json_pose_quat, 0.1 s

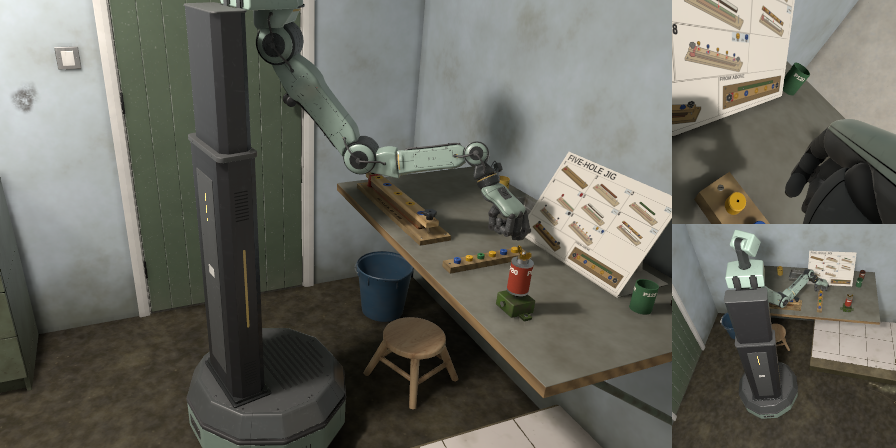R 539 -542 75, 1 -2 -100, 13 -99 2, 17, tips 22 31 129, 23 82 131, 8 52 90, -14 48 80. Base. Camera -721 -1588 854, 48 76 -43, 85 -53 2
{"arm": {"position": [0.539, -0.542, 0.075], "rotation": [0.011, 0.998, 0.063, 0.002], "gripper": 0.017, "thumb": [0.022, 0.031, 0.129], "index": [0.023, 0.082, 0.131], "middle": [0.008, 0.052, 0.090], "ring": [-0.014, 0.048, 0.080]}, "base": [0.000, 0.000, 0.000]}

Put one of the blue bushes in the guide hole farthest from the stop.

{"arm": {"position": [0.538, -0.542, 0.071], "thumb": [0.022, 0.030, 0.128], "middle": [0.007, 0.053, 0.089]}}
